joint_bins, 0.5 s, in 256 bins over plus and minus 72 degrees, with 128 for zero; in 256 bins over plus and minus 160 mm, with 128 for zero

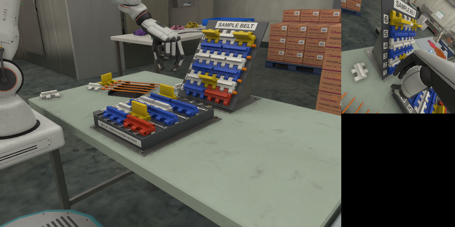R joints 4 11 104 -58 60 66, 639 -145 140, 1 -1 -100, 46 -89 2, 29, tips 21 41 177, 34 91 178, 9 92 178, -14 57 94, -30 56 84. Torso joints 406. Base. Camera -164 -1003 402, 64 68 -37, 72 -69 -3

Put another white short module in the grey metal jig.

115 165 75 115 179 137 55 128 128 128 128 128 128 128 128 128 128 128 128 128 128 128 128 128 128 128
